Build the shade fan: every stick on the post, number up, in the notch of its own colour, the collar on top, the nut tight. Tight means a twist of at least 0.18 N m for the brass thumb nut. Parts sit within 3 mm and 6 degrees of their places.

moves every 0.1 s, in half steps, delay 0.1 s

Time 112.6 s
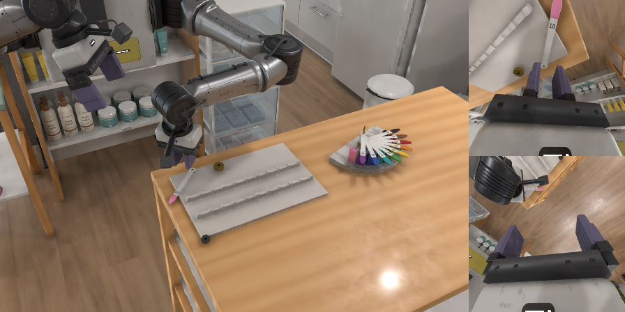C539 R439606431534594498486503401094e349596436 L468671457504599511406500535024e527628506

hold
L502512504
L504524510
L506542514
L506552514
L504552510
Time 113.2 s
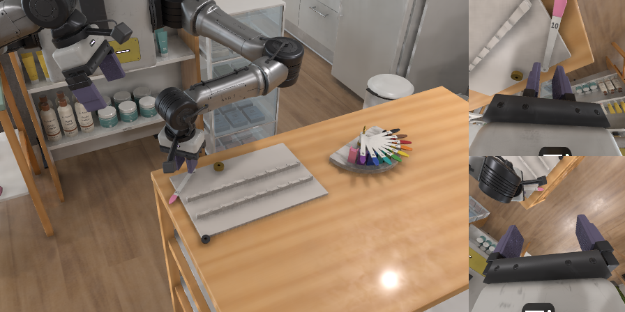C539 R439606431534594498486503401094e349596436 L469677459504599511406500535024e528631508

L502540506
L500524500
L500512500
hold
hold
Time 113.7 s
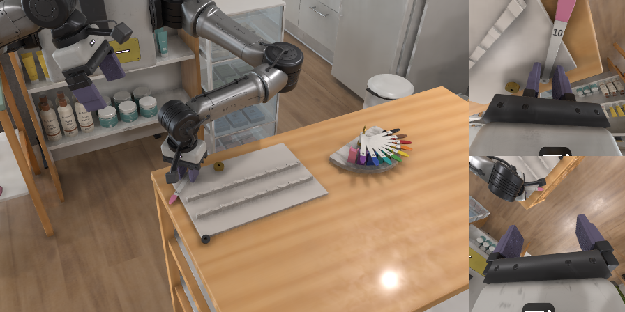C539 R439606431534594498486503401094e349596436 L470685460504599511406500535024e529635510

L500504500500500500476
hold
hold
hold
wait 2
L498502502
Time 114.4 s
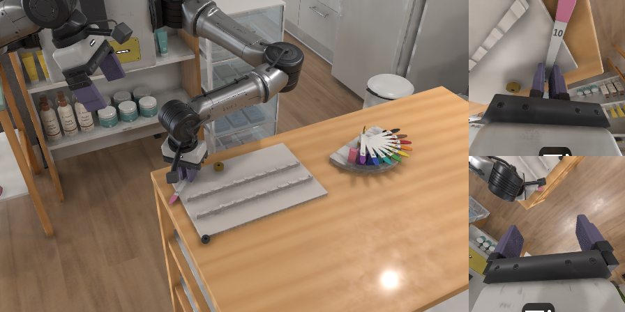C539 R439606431534594498486503401094e349596436 L470685460504599511406500535011e529635510

L498492502
L498478502
L500458500
L502446498
L500452500
L500466500
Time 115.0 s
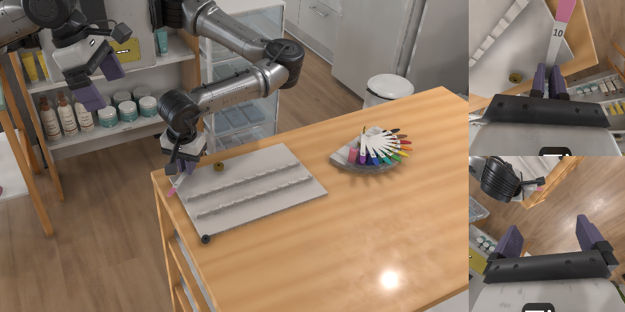C539 R439606431534594498486503401094e349596436 L470677460504599511406500535011e529632509

L500484500
hold
hold
hold
L514498504e508492510
L534498507498502498500e521486523
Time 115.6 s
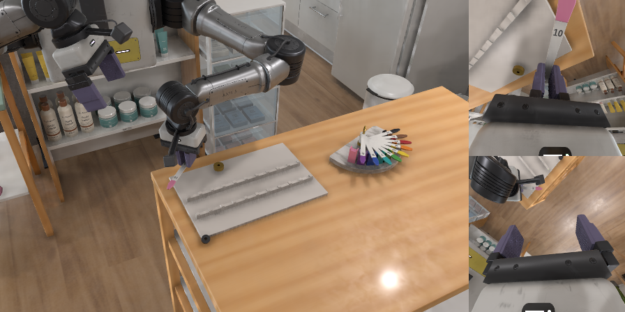C539 R439606431534594498486503401094e349596436 L470673460504599511406500535011e529630509

L568494514494504498500
L593492519488504498500
L611488521482504499500
L619490522478506495500
L621490522474504491500
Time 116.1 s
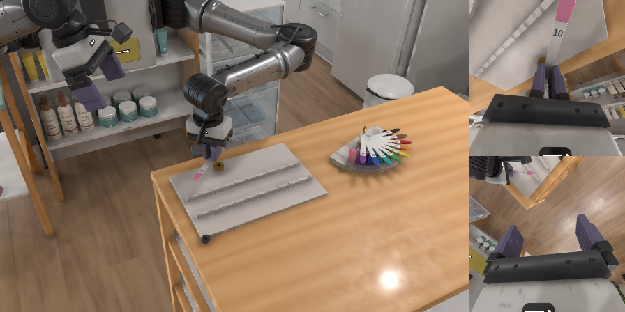C539 R439606431534594498486503401094e349596436 L488671464505600503408504538011e540627524

L623488522474504487500
L623488522478504487500e531484605
L623488522484504487500e523478593
L621486524496504490500
L621488528506504494500
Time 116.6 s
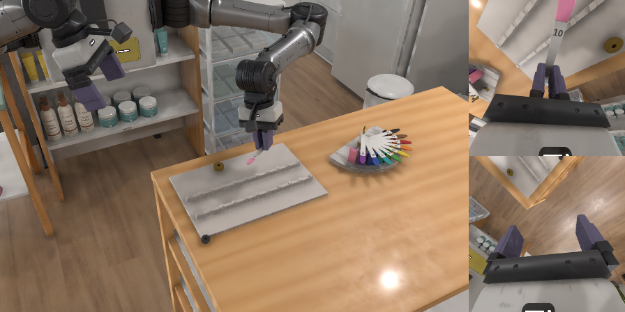C539 R439606431534594498486503401094e349596436 L520668470515597482410521539011e550623551

L619488530516504500500
L619488530524504503500
L617488530528504507500
L617490530528504509500
L617490530524504509500
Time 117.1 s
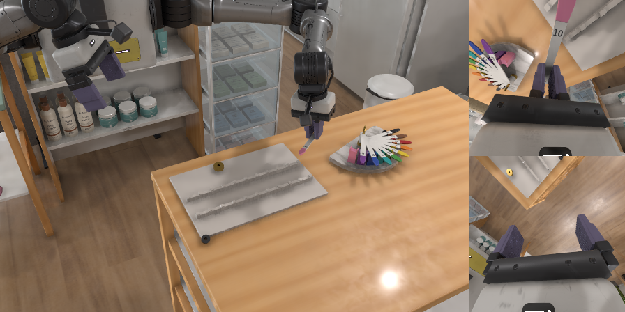C539 R439606431534594498486503401094e349596436 L552665477513599496412514546011e551621561

L613490529520502507500e499488482
L597494525512502506500
L575500518508502502500
L544512511504502500500
L518518503
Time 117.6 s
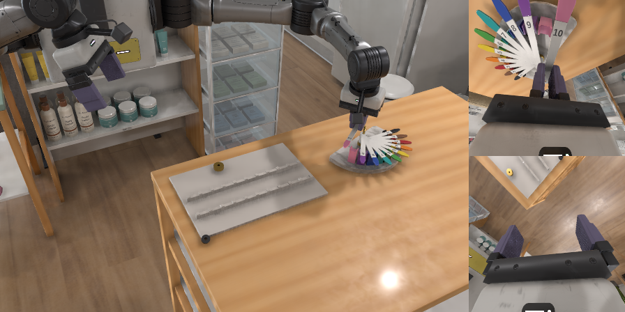C539 R439606431534594498486503401094e349596436 L579663485507599511413500549011e551619557

L504518500
L500512498
L500506498
L500504500
hold
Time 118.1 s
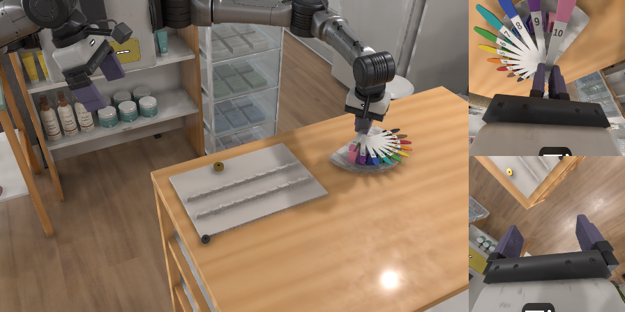C539 R439606431534594498486503401094e349596436 L581666485507599512413500550011e551620556

hold
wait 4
L500502500498500500500
L500506500492500500500
L500510502488500500500
L498512502482500499500
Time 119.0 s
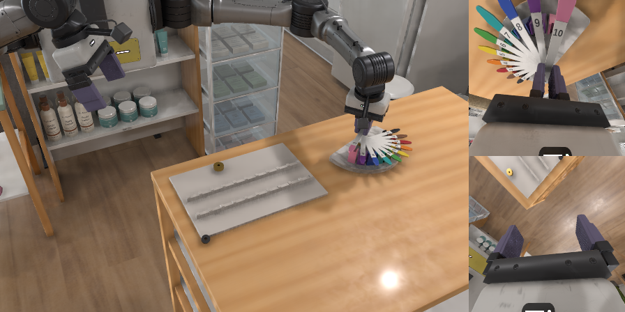C539 R439606431534594498486503401094e349596436 L581667485507599509413502550011e551621558

L498514502480500497500
L500516502486500498500
L500518500
L500514500502500502500
L500508500504500502500
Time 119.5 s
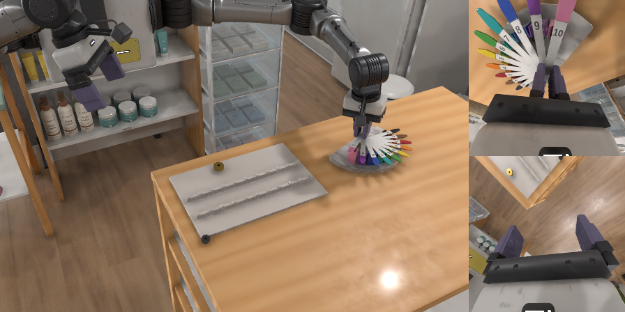C539 R439606431534594498486503401094e349596436 L581671485508600497413509549011e551622564

L500504500
L500502500
hold
hold
L500502500504500500500
L500502500508500502500
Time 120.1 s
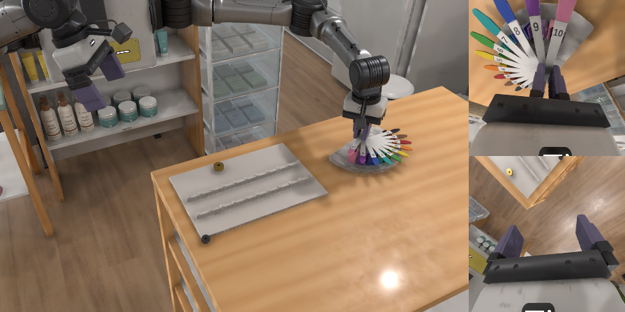C539 R439606431534594498486503401094e349596436 L581672485508600499413507549011e551622563

L500504500514500502500
L500504500516500502500
L500506500512500502500
L500504500506500502514
L500502500502500500509
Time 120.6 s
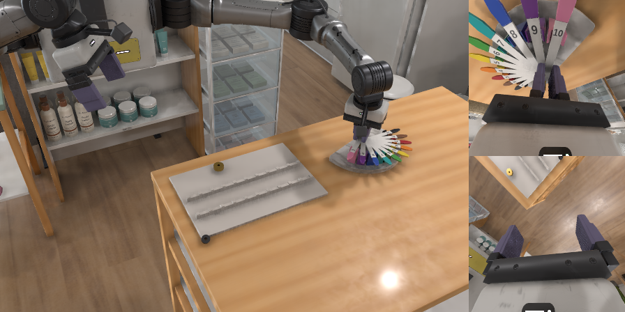C539 R439606431534594498486503401094e349596436 L581673485506599510413500550011e551623558

hold
L500502500500500500500
hold
hold
L500492500500500500512
L500482500
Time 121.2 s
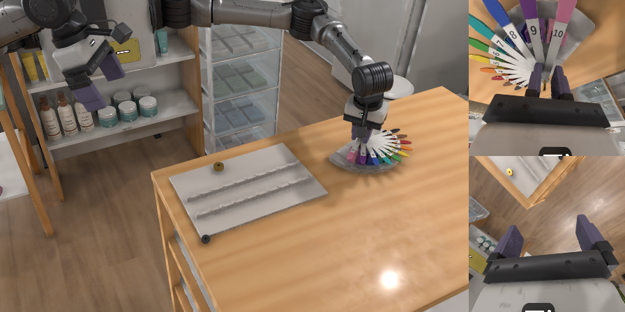C539 R439606431534594498486503401094e349596436 L581673485506599510413500550020e550623557

L498468498
L494458494500504500500
L479462479500514500500
L461474459498528500500
L438492438496544498500e495496470
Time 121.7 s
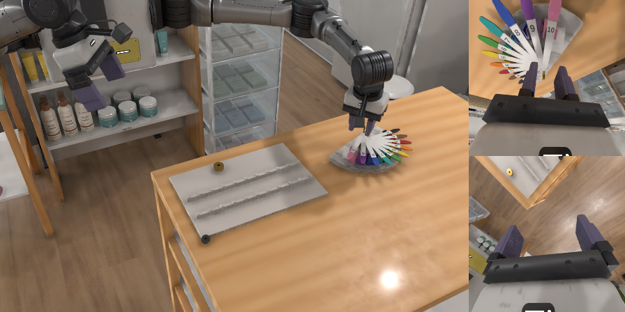C539 R439606431534594498486503401094e349596436 L580665483506599510415500553032e550621556

L422506422492556494500e495498460
L415514413488560490500e493500458
L413514409482562489500
L413510409480564487500
L411512409480566485500
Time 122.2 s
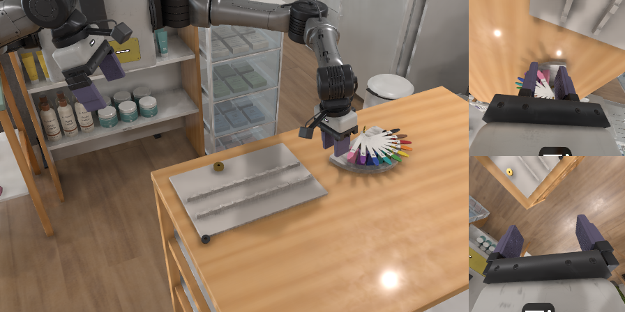C539 R439606431534594498486503401094e349596436 L558666461515599493455513589032e549621547

L409514409482564485500
L411512409486562486500
L409512411494562490500
L409514413502562492500e465502419
L409514415512560496500
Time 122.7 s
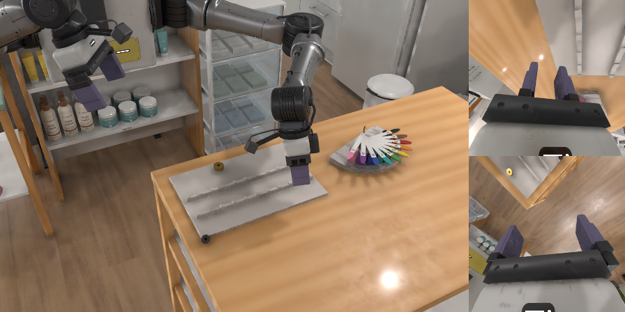C539 R439606431534594498486503401094e349596436 L536669439517595473508526596032e544624532

L409512417520556499500
L407514419524556503500
L407514419526558503500
L407514419526558503500
L409512421524558503500
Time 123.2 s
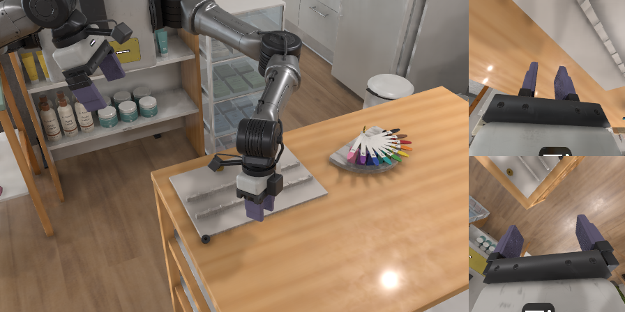C539 R439606431534594498486503401094e349596436 L510674415504599487561508579032e527625505

L418512427518556501500
L428512432514550500500
L442508446508540500500
L459506463504528500500
L481504481500514498500
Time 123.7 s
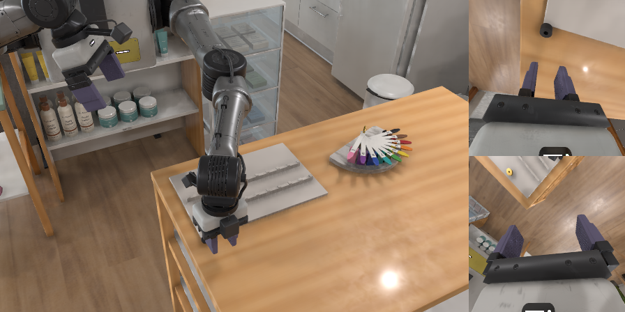C539 R439606431533594498486503401094e349596436 L490676398499600500589501546032e492626481

hold
hold
L502500500500500500500
hold
hold
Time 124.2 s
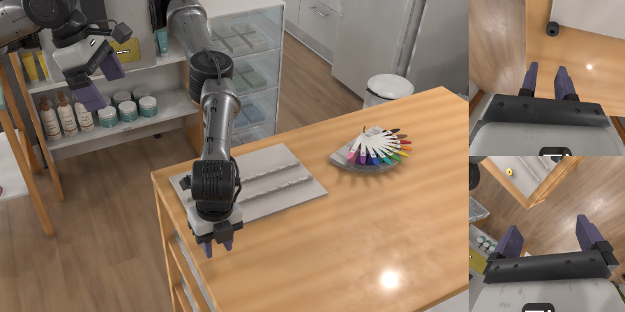C539 R439606431534594498486503401094e349596436 L489677397500600500591500542032e485625478

hold
L496506508
L489514518
L485526532500498500500e569512530
L481534539
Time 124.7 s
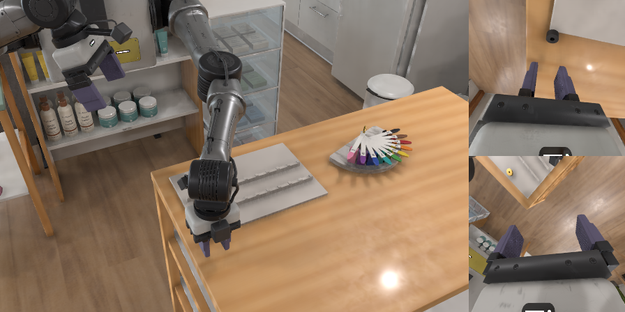C539 R439606431534594498486503401094e349596436 L487679399500600500591500542032e490627480

L483536537
L487532526
L492518514
L496510506
hold
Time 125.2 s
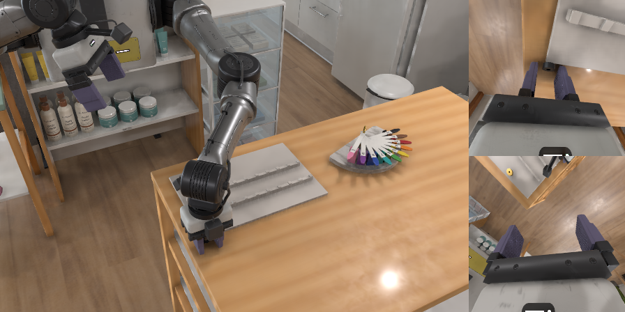C539 R439606431534594498486503401094e349596436 L484686406500600500590500543032e501630486

hold
L500500500500500500468
hold
hold
hold
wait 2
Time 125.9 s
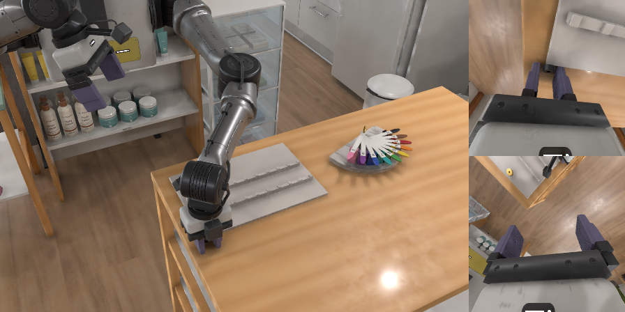C539 R439606431534594498486503401094e349596436 L484686406500600500590500543021e501631486

hold
hold
L500498500
L500488498498500498500
L502476498494498496500
L502458498490500494500
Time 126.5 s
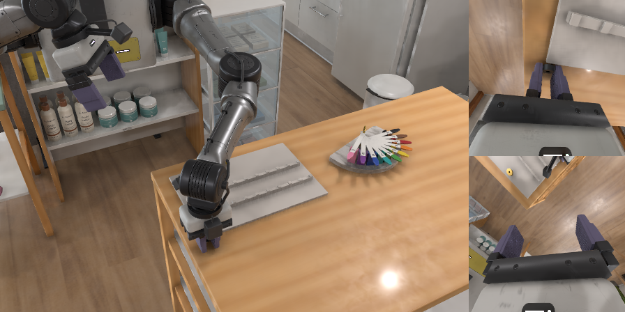C539 R439606431534594498486503401094e349596436 L484685406500600499590500543018e501630486

L502448498486500494500
L502452496488500494500
L502468498492500496500
L500484500
L500494500
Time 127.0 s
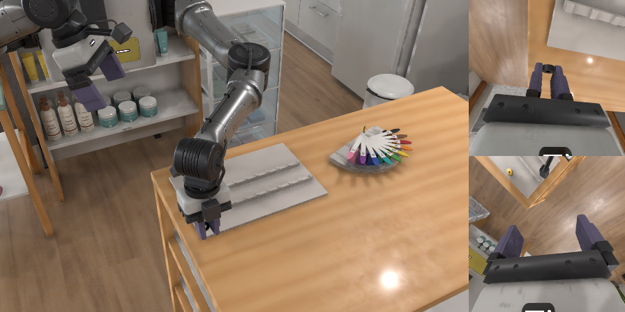C539 R439606431534594498486503401094e349596436 L484674406505599489590500544018e507625488

hold
hold
L512498510500498500500
L529496523498496500500e537490525
L555494544494492500500
L576492562492488500500
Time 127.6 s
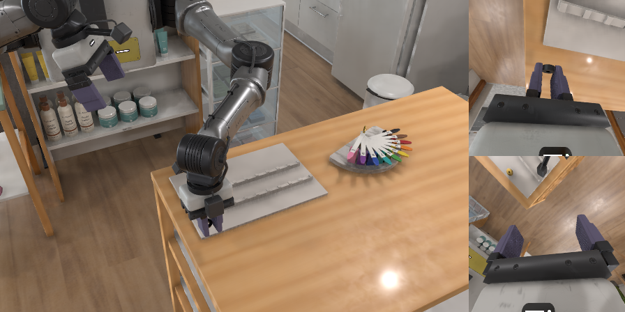C539 R439606431534594498486503401094e349596436 L487674408505599489589500545018e510624491

L590490573490486500500
L594488575486486498500
L596488577484486496500
L598488579484486494500e573492602
L598488579486484492500e563490604
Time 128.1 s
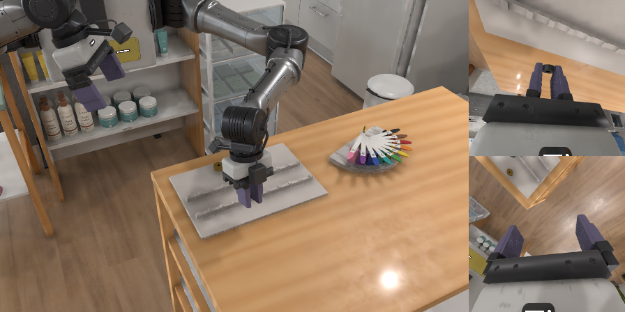C539 R439606431534594498486503401094e349596436 L507671424508598479584504554018e533623513

L598486579488484492500e553490602
L598488579492484492500e543492597
L599488581496484490500e535490593
L600488579498482488500
L601488581498480486500
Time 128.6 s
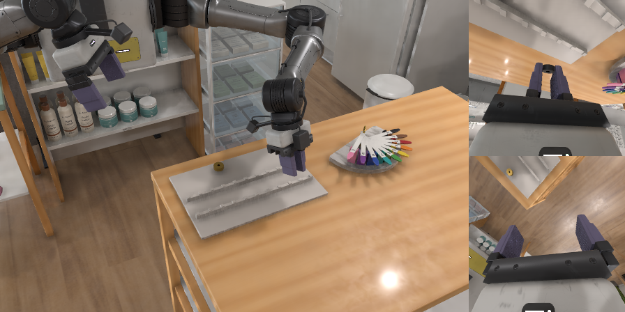C539 R439606431534594498486503401094e349596436 L536667447520594471575505566018e547621540

L601486581498480484500
L601486581498480484500
L599486581496482484500
L599488581494482484500
L599488581492484488500
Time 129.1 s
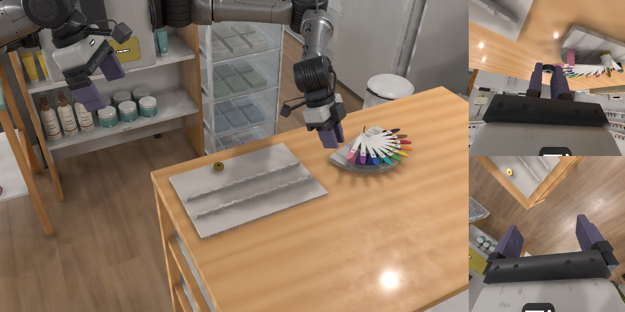C539 R439606431534594498486503401094e349596436 L562664468537589473563498578018e551619562

L596488577492486492500
L582492567492488494500
L566500554494492496500
L539510533496496498500
L518516515
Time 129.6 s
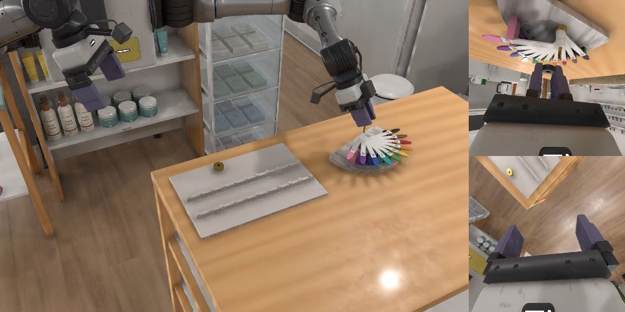C539 R439606431534594498486503401094e349596436 L585662486546584471553499585018e550619580

L506516504500498500500
L502512500
L498508498
L498506500
hold
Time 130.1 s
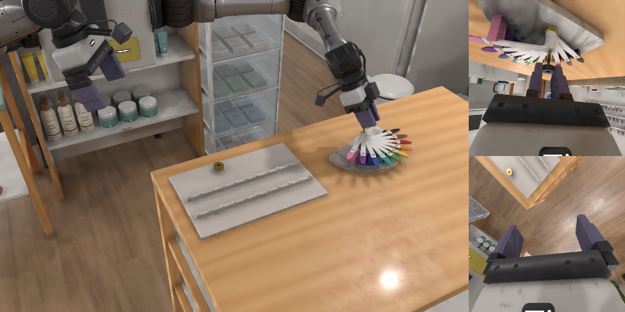C539 R439606431534594498486503401094e349596436 L587665488547584472552500585018e550619581

L500500500
hold
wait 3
L500502500498500498500
L502508500
L502512500500500502500
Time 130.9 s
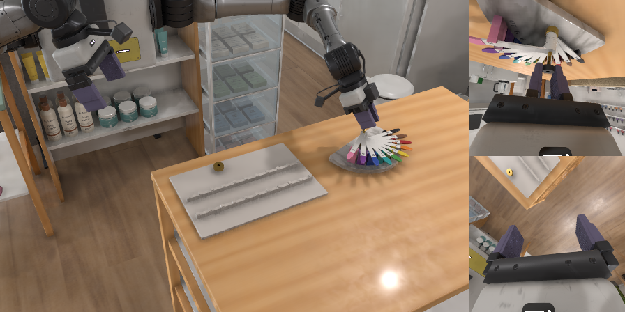C539 R439606431534594498486503401094e349596436 L587666488547583471552500585018e550619582

L502514498502500508500
L502514498500500510500
L502514500496500508500
L502512502490500504500
L502510502492500496500
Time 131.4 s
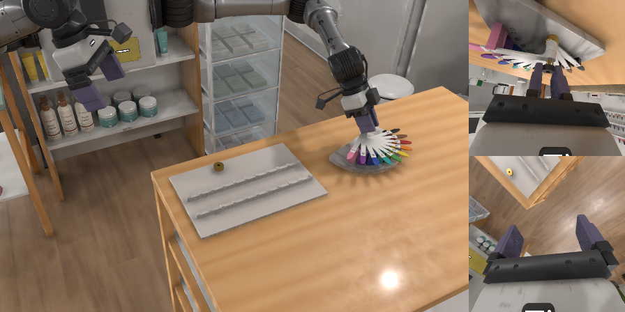C539 R439606431534594498486503401094e349596436 L587669488542586470552505585018e550620581

L500508502496500492500
L500508500500500492500
L500510500502500494500
L500510500502500496500
hold
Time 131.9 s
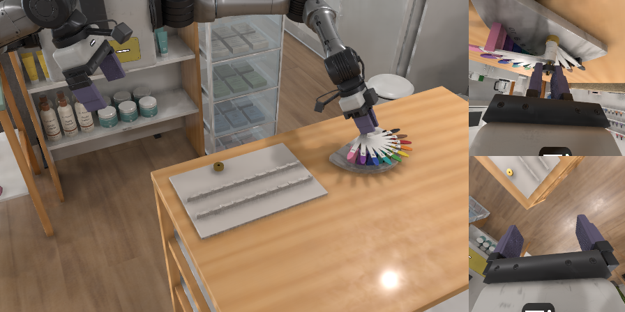C539 R439606431534594498486503401094e349596436 L587670488546582467552504585018e550620583

hold
L500508500504500498500
L500506500506500494500
L500502498510502490500
L500500496512502488500
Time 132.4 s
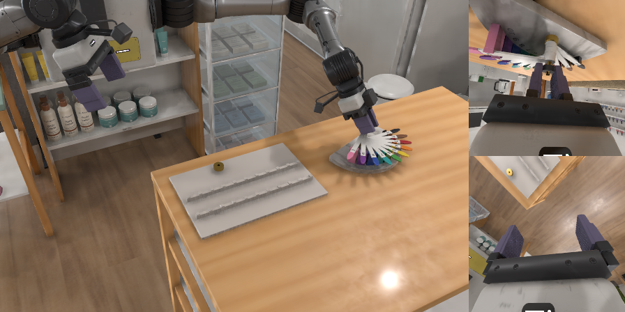C539 R439606431534594498486503401094e349596436 L587670488549582470552500585018e550620582

L500498494510502488500
L500498494506502490500
L502500496
L500504498500500496500
L500504498498500498500
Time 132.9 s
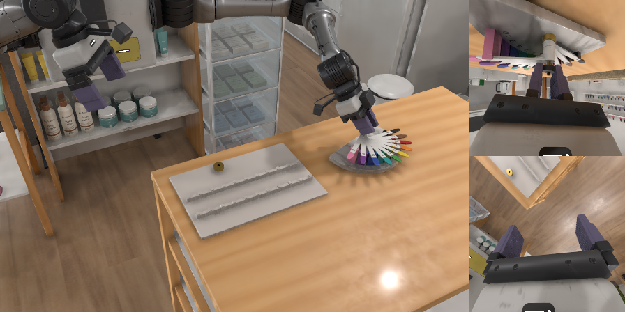C539 R439606431534594498486503401094e349596436 L587669488555580474553490584018e550620580

L502504498496500498500
L502504500494500500500
L500504500494500500500
L500504500494500498500
L500506500494500498500
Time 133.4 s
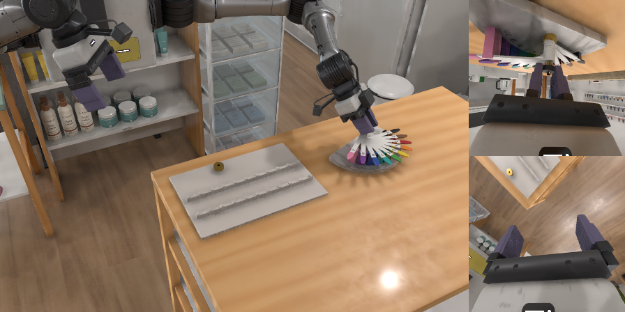C539 R439606431534594498486503401094e349596436 L587669488555578472553493584018e550620581

L500508500
L502510500496498500500
L502512500
L500512498498500500500
L500512498
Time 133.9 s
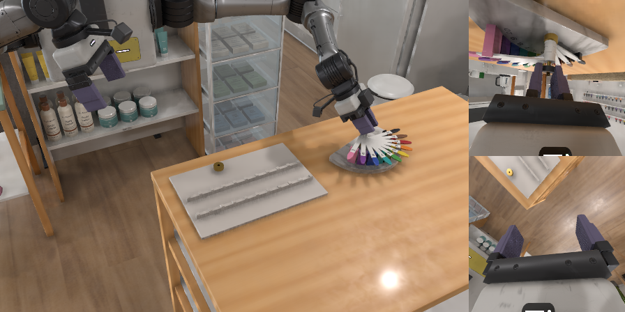C539 R439606431534594498486503401094e349596436 L587670488556577469552496585018e550620582

hold
L500512500500500500500
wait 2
L500510500498500502500
L502508500496500504500
L502506500492498510500
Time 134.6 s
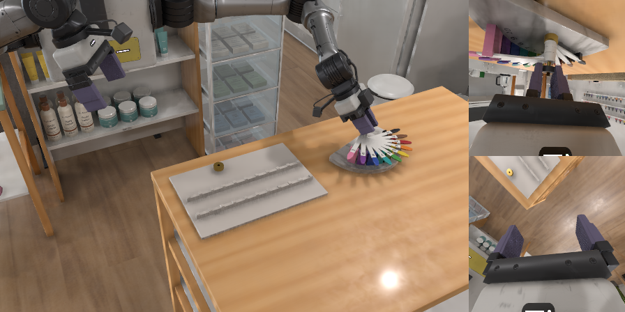C539 R439606431534594498486503401094e349596436 L587670488556576468553497585018e550620583

L504502500490498512500
L504500502488498512500
L504498502490498508500
L504500500
L504502500
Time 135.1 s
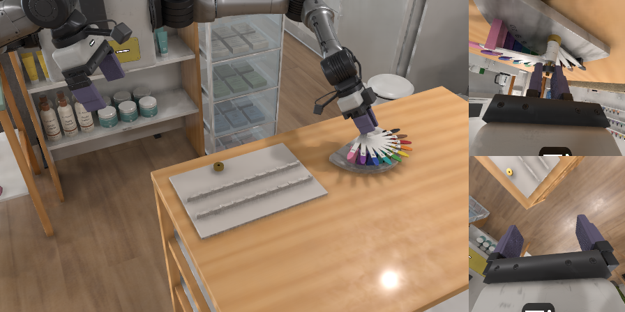C539 R439606431534594498486503401094e349596436 L587670488549579462551509585018e550620585

L502502500500500498500
L502504500502500496500
L502502500502500494500
L500502498502500494500
L500502498502500494500
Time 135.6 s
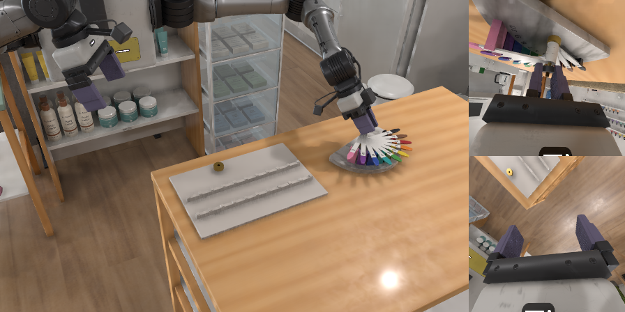C539 R439606431534594498486503401094e349596436 L587670488550578462551508585018e550620585

L500502498502500496500
L500504498502500496500
L500504500502500496500
L502506500502502496500
hold
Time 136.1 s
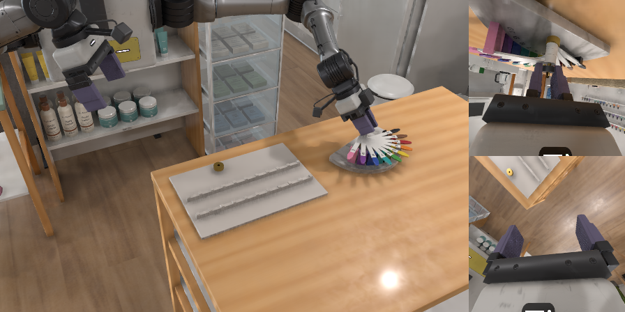C539 R439606431534594498486503401094e349596436 L587670488554576464552504585018e550620584

L502508500500500498500
hold
hold
L502506500
L502506500502500500500
L502504500504500500500
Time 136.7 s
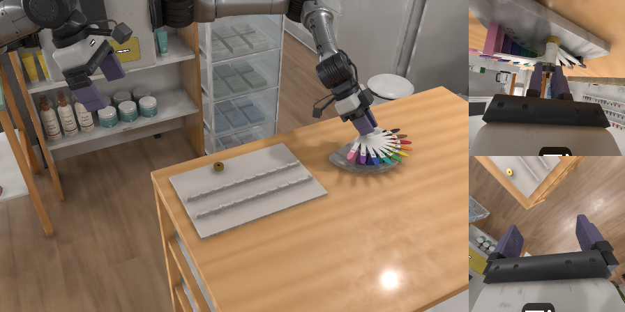C539 R439606431534594498486503401094e349596436 L587670488554576464552503585018e550620584

L500502500506500500500
L500500500506500500500
L500500500504500500514
L500500500502500500512
hold
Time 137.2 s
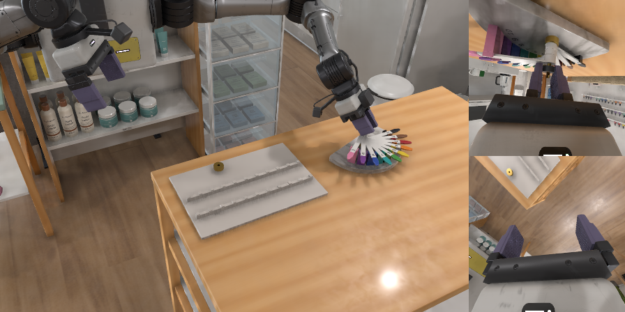C539 R439606431534594498486503401094e349596436 L587670488554577467552500585018e550620583

hold
hold
hold
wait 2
L500492500500500500510
L500482500
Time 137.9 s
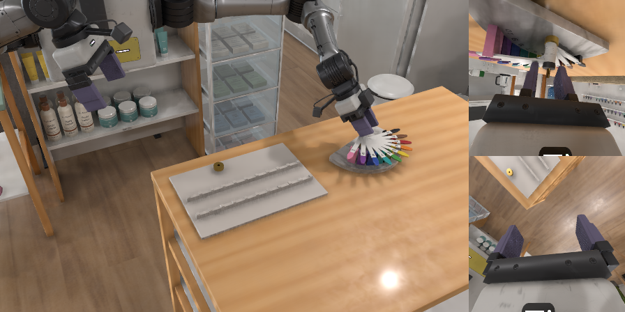C539 R439606431534594498486503401094e349596436 L587670488554577467552500585030e550620583

L500464500
L498452498498498502500
L482454495494490506500
L458466489488480512500
Re500502500 L423486478479464525500e504492484
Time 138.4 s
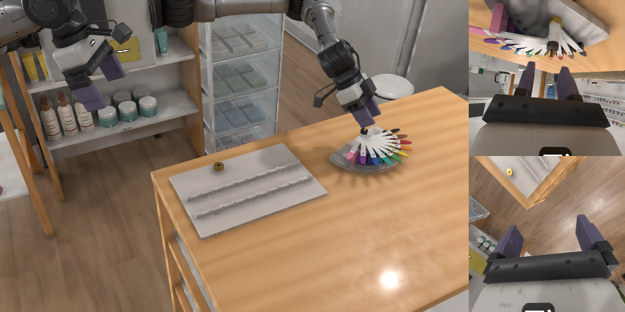C539 R439606431534594498486503401094e349596436 L586661488554577467550502587040e550619584

L397504471469448535500
L383514468467434543500
L379520468468426549500
L379520468472418553500
L383520472478414555500
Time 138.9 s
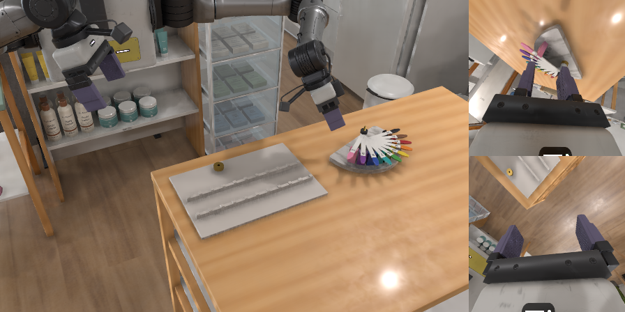C539 R439606431534594498486503401094e349596436 L560661481543585470498534594040e551619576

L385520472488414556500e500508428
L385518472494414556500e498504426
L381518470500410550500
L375518472505408544500
L371518470507406536500
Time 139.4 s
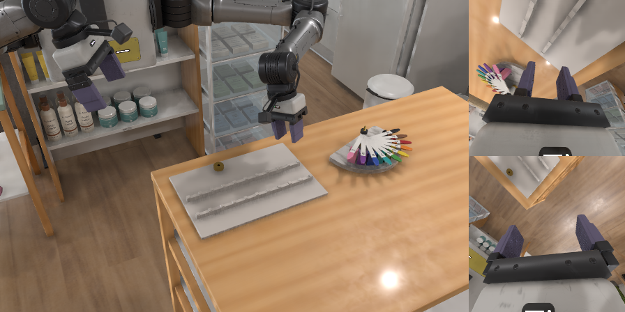C539 R439606431534594498486503401094e349596436 L530666474517597484420523555040e551621557

L373518468509404528500
L377518468511406520500
L389516469508414514500e467516411
L417512479504434506500
L446508488502456504500
